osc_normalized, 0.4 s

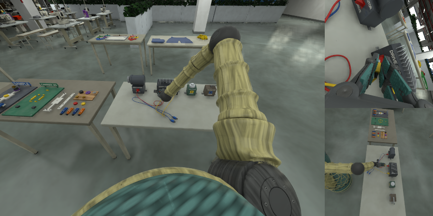R 877 -458 952, 83 -25 -49, 12 -78 61, 13. Base. Head -30 45. Camera 121 -42 1611, 61 -35 -71, -50 -87 0

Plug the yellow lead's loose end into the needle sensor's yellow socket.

[-0.354, -0.468, -0.006, -0.262, 0.002, -0.124, 1.00, 0.000, 0.000, 0.000, 0.000, 0.000]
